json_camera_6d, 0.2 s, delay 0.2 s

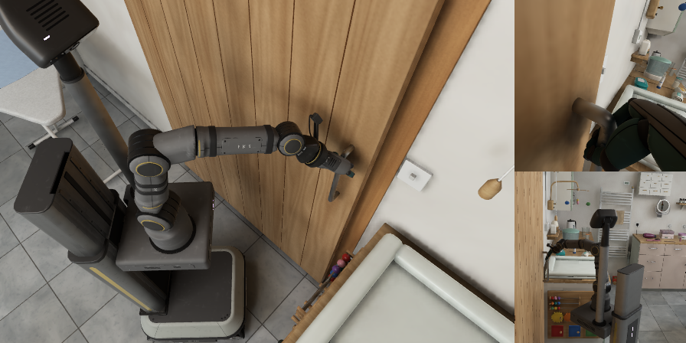R 233 -13 936, 39 9 91, 76 52 -38, 0, tips 12 26 104, 16 31 100, 4 42 102. Camera 1894, -4 -54 -84
{"arm": {"position": [0.233, -0.013, 0.936], "rotation": [0.515, -0.847, -0.136, 0.762, 0.524, -0.380], "gripper": 0.000, "thumb": [0.012, 0.026, 0.104], "index": [0.016, 0.031, 0.100], "middle": [0.004, 0.042, 0.102]}}

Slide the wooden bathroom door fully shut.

{"arm": {"position": [0.244, -0.001, 0.928], "rotation": [0.520, -0.843, -0.140, 0.759, 0.531, -0.377], "gripper": 0.000, "thumb": [0.018, 0.064, 0.084], "index": [0.015, 0.019, 0.092], "middle": [0.004, 0.038, 0.099]}}
